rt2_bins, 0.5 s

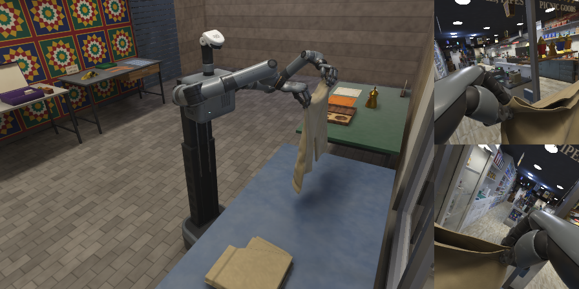R 608 113 588, 34 30 -89, 86 28 42, 0, tips 15 41 124, 24 53 125, 6 52 127, -13 48 120. L 519 451 586, 35 -57 -74, -90 -1 -43, 0, tips 15 -40 124, 24 -53 126, 6 -53 126, -13 -48 121. Base. Camera 1268 -963 1071, -67 55 -49, 65 76 -5

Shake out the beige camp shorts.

0 143 132 124 127 122 126 255 128 128 128 128 128 128 128 128 128 128 128 128 143 133 123 129 122 128 255 128 128 128 128 128 128 128 128 128 128 128 128 128 128 128
